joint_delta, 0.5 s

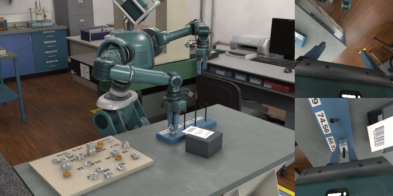R joints 101 71 -113 114 -92 78 -23, 397 -335 73, -1 -1 -100, 91 -41 0, 23. L joints 108 48 -93 118 -75 93 -109, 381 169 209, 0 0 -100, 0 100 0, 110. Torso joints 407. Base. Camera 879 -1665 678, -39 86 -32, 91 41 -1

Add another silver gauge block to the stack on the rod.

R500501502499505499497513 B500500500
